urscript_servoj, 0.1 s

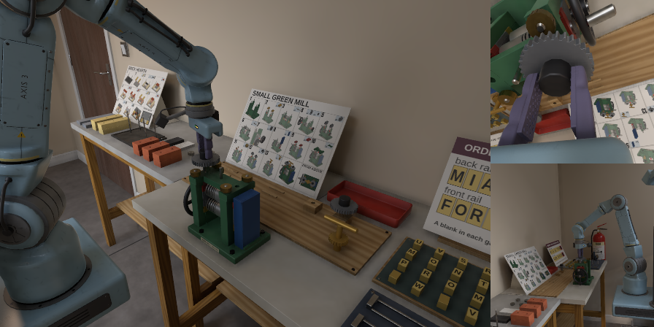R joints 36 10 28 117 -22 62 -9, 439 -76 1069, 1 1 -100, 23 97 1, 29. Torso joints 519. Base. Camera 0 -670 1369, 64 64 -42, 71 -71 -1
servoj([0.6359, 0.1802, 0.4923, 2.0507, -0.3921, 1.0879, -0.1562])
rq_move(153)
set_torso([0.519])
set_base([0.000, 0.000, 0.0000])

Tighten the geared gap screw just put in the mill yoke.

servoj([0.5909, 0.1906, 0.4381, 2.0305, -0.3801, 1.0929, 0.2694])
rq_move(187)
set_base([0.000, 0.000, 0.0001])
